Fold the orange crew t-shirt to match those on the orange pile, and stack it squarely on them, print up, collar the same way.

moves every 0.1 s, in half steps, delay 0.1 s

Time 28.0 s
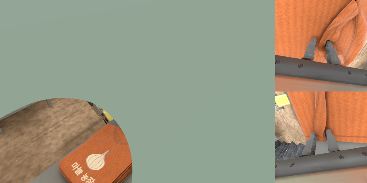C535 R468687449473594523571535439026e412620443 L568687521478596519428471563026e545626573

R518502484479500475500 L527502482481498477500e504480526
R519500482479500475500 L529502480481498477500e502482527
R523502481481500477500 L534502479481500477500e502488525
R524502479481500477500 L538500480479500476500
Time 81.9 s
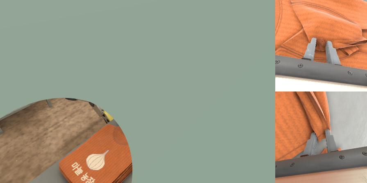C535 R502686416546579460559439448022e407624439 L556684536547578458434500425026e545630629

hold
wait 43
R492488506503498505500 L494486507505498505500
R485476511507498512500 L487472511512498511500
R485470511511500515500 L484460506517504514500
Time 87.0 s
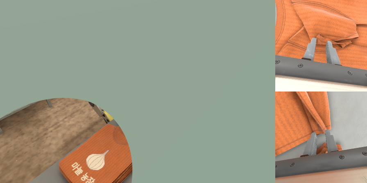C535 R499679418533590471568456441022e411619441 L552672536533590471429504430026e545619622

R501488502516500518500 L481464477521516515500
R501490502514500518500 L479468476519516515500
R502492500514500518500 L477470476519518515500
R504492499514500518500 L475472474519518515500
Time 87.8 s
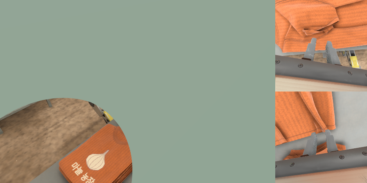C535 R501675418506600494575491435022e430619444 L542658525506600494412503452026e545607598

R506498499508500510500 L484490482508512510500
R502498500503500505500 L490494489505506505500
hold
R500500498 L500500500
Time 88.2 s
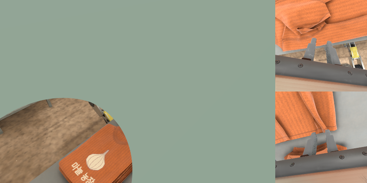C535 R501674418500600500575500434022e435620446 L539656521500600501409501459026e545607593

hold
hold
R500510498500500500508
R500520498
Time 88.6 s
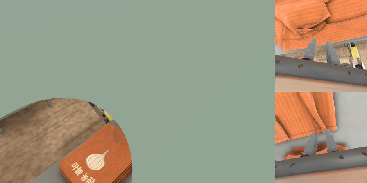C535 R502675418500600499576500434022e435621446 L539656521500600500409501459026e545607593

R501528496
R501534494
R503536495500500498500
R503534495
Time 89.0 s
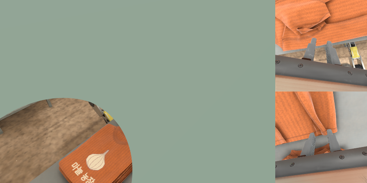C535 R502681417500600500576500434030e435624445 L539656521500600500409501459026e545607593

R501528496
R500520498
R500510500
hold
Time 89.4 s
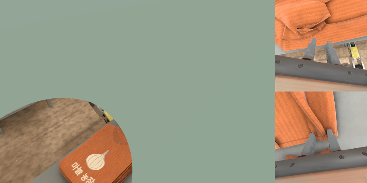C535 R502687416500600500576500434030e436626445 L539656521500600500409501459026e545607593

R500500500
hold
R500500500500500500493
hold
R500500500500500500493
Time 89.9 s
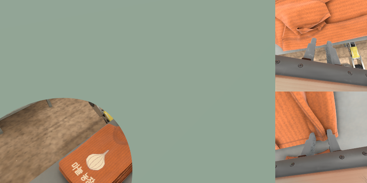C535 R502687416500600500576500434023e436626445 L539656521500600500409501459026e545607593

hold
R500500500500500500494
hold
R500500500500500500497
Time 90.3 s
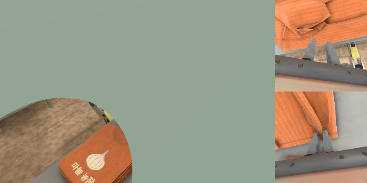C535 R502687416500600500576500434010e436626445 L539656521500600500409501459026e545607593

hold
R500500500500500500497
hold
hold
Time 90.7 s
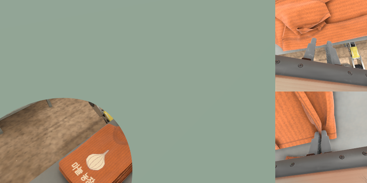C535 R502687416500600500575499434005e436626445 L539656521500600500409501459026e545607593

hold
hold
R500500500502500500504
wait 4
R498496501493500494500
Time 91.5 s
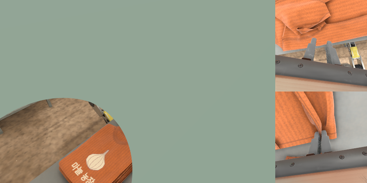C535 R502687416500600501575500434005e436627445 L539656521500600500409501459026e545607593

R493492503488500489500e463476489
R490490506485500484500
R487492509484500482500
R485496511482500479500
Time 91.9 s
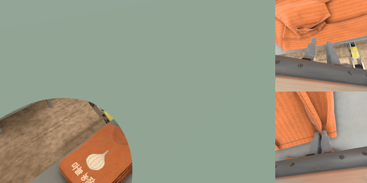C535 R501685417509599491575487435005e425622442 L539656521500600500409501459026e545607593

R486500509481500477500
R485502511481500477500
R483502510483500477500
R483504510482500479500
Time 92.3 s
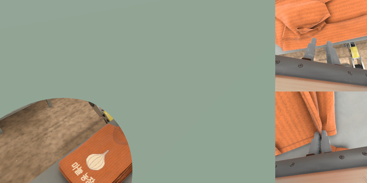C535 R497685420526594477571465438005e411620440 L539656521500600500409501459026e545607593

R487506511482500479500
R489508510485500484500
R492506506491500487500
R497504503496500493500
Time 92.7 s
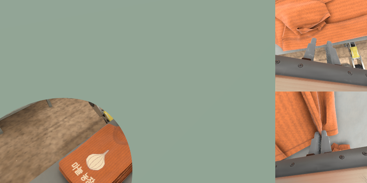C535 R495687422538586466565449444005e403622440 L539656521500600500409501459026e545607593

hold
hold
hold
hold
R505490495501498502500
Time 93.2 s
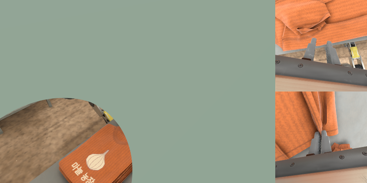C535 R494687422540585465564447444005e403622440 L539656521500600500409501459026e545607593

R511478490504498507500
R516472485508500510500
R521470482509500513500
R525472479509500513500
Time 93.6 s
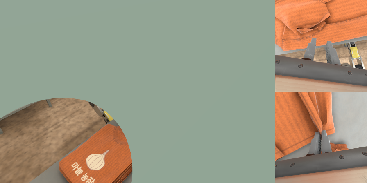C535 R497682420535588469567453442005e408619440 L539656521501600500409501459026e545607593

R528478478508500510500
R528482476508500510500
R531484472508500510500
R536490471508500510500
